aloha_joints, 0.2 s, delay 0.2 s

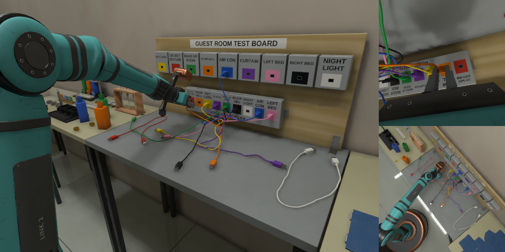R joints -41 9 105 -60 23 71, 739 483 115, 80 24 -55, -29 96 -1, 16. Camera 208 -393 446, 47 79 -39, 85 -53 -5
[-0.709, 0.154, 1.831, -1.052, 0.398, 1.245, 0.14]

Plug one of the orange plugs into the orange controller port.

[-0.685, 0.191, 1.796, -1.023, 0.331, 1.183, 0.00]
